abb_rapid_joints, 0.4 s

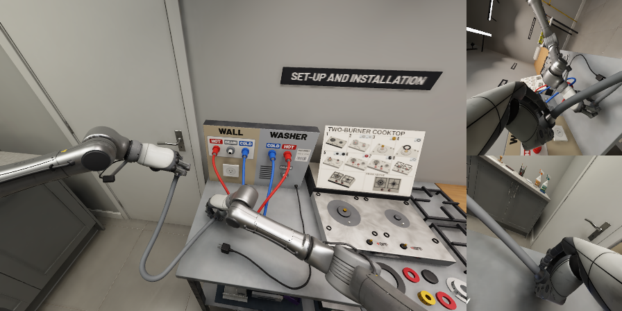R joints 39 12 -61 91 38 -52 5, 556 152 901, 2 11 -99, 38 92 11, 23, tips 15 29 134, 26 67 135, 6 69 135, -11 47 60. L joints 26 83 -26 133 94 -39 -54, 549 265 1172, 54 -14 -83, 6 99 -13, 24, tips 15 -29 134, 25 -69 135, 7 -69 135, -11 -47 60. Torso joints 880. Base. Camera 141 15 1590, 77 11 -62, 14 -99 0
T_ROB_R: MoveAbsJ [39.3,12.3,-61.4,90.7,37.8,-52.2,5.4], vmax, fine, tool0;
T_ROB_R: g_MoveTo 23.2;
T_ROB_R: Set_thumb [15.0,28.8,134.0];
T_ROB_R: Set_index [26.1,67.4,135.3];
T_ROB_R: Set_middle [6.4,69.1,135.2];
T_ROB_R: Set_ring [-10.7,47.1,59.9];
T_ROB_L: MoveAbsJ [26.2,82.5,-26.1,133.1,94.4,-39.0,-53.6], vmax, fine, tool0;
T_ROB_L: g_MoveTo 23.8;
T_ROB_L: Set_thumb [15.0,-28.8,133.6];
T_ROB_L: Set_index [25.2,-68.5,135.2];
T_ROB_L: Set_middle [6.6,-69.1,135.0];
T_ROB_L: Set_ring [-10.8,-47.1,60.1];
Set_torso [879.9];
Set_base [0.0,0.0,0.0];

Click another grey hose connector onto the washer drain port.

T_ROB_R: MoveAbsJ [40.6,15.5,-59.3,102.8,37.4,-61.0,10.6], vmax, fine, tool0;
T_ROB_R: g_MoveTo 8.2;
T_ROB_R: Set_thumb [19.0,68.8,117.1];
T_ROB_R: Set_index [23.2,49.1,128.5];
T_ROB_R: Set_middle [5.4,48.2,126.3];
T_ROB_R: Set_ring [-10.7,47.2,59.9];
T_ROB_L: MoveAbsJ [26.9,81.9,-26.7,133.5,93.1,-39.4,-52.2], vmax, fine, tool0;
T_ROB_L: g_MoveTo 8.9;
T_ROB_L: Set_thumb [7.0,-64.9,118.6];
T_ROB_L: Set_index [22.4,-49.8,127.4];
T_ROB_L: Set_middle [5.8,-50.5,126.9];
T_ROB_L: Set_ring [-10.8,-46.5,60.0];
Set_base [0.1,0.0,0.0];
